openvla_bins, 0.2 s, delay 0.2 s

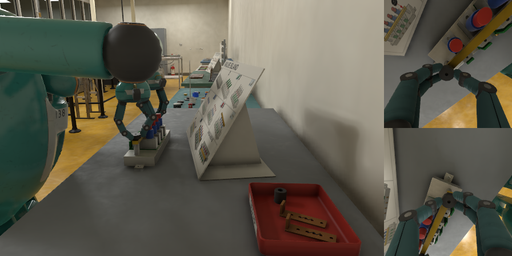R -152 13 811, 2 96 28, -94 11 -33, 19, tips 0 -18 145, 12 17 146, -12 18 146. L -135 -47 1034, 2 96 26, -82 17 -55, 19, tips 0 18 145, 12 -17 146, -12 -19 147. Base. Camera 317, -2 -96 -27

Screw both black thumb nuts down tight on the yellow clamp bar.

128 128 127 131 210 151 8 128 128 129 128 128 128 128 128 128 128 128 128 129 211 151 8 128 128 128 128 128 128 128 128 128 128 128 128
